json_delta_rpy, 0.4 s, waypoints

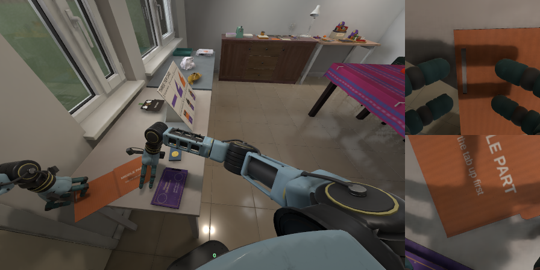R 513 64 23, -1 43 -90, 98 -17 -9, 112, tips 19 -79 124, 19 79 123, -19 79 123, -19 -79 124. L 526 340 1, 2 -11 -99, 17 -98 12, 34, tips 19 25 109, 19 -25 109, -19 -25 109, -19 25 110. Base. Head -25 46. Camera 128 -32 572, 63 -30 -72, -42 -91 0

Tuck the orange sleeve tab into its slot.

{"right": {"position": {"x": -2.6, "y": 10.3, "z": -3.8}, "rotation": {"roll": 3.7, "pitch": -0.9, "yaw": -0.1}, "thumb": {"thumb_x": 0.0, "thumb_y": 0.4, "thumb_z": 0.5}, "index": {"index_x": 0.0, "index_y": -0.3, "index_z": 0.5}, "middle": {"middle_x": 0.0, "middle_y": -0.5, "middle_z": 0.6}, "ring": {"ring_x": 0.0, "ring_y": 0.3, "ring_z": 0.2}}, "left": {"position": {"x": 0.5, "y": -8.6, "z": -6.2}, "rotation": {"roll": 0.1, "pitch": -0.1, "yaw": 0.0}, "thumb": {"thumb_x": 0.0, "thumb_y": 0.2, "thumb_z": 0.1}, "index": {"index_x": 0.0, "index_y": -0.2, "index_z": -0.1}, "middle": {"middle_x": 0.0, "middle_y": -0.3, "middle_z": 0.0}, "ring": {"ring_x": 0.0, "ring_y": 0.3, "ring_z": -0.5}}, "head": {"pan": 0.1, "tilt": 0.0}}
